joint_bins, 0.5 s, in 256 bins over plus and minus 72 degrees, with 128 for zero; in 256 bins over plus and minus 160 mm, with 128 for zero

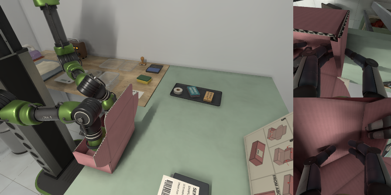R joints -14 6 91 -9 -95 -80, 499 -64 31, 2 53 -85, -7 85 52, 30, tips 0 -24 146, 12 23 147, -12 24 147. L joints -33 -3 100 -37 -97 -52, 469 55 34, 39 -16 -91, 2 99 -17, 17, tips 0 13 141, 12 -23 146, -12 -20 145. Torso joints 701. Base. Camera 818 -402 588, -31 74 -59, 93 36 -4

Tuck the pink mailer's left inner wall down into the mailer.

128 128 128 128 128 128 74 128 128 128 128 128 128 128 128 128 120 135 119 119 117 134 43 128 145 136 128 112 134 128 108 135 128 128 128 128
